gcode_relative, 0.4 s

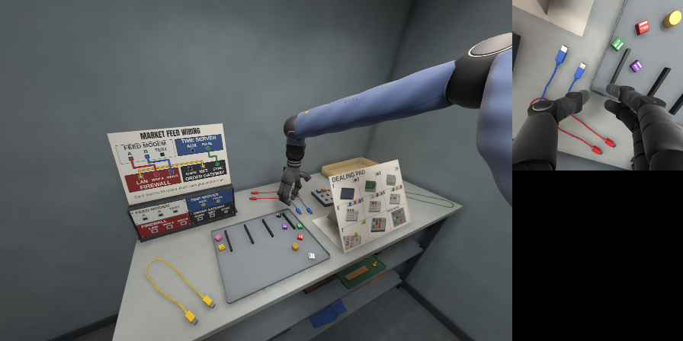R 827 -73 93, -1 1 -100, -75 66 1, 25, tips 0 -24 177, 15 24 179, -15 23 178. Base. Camera 148 7 594, 88 11 -46, 12 -99 0

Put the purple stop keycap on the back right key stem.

G91 G1 X-66.6 Y15.9 Z-3.7 A-0.3 B-0.5 C29.9 S25.6
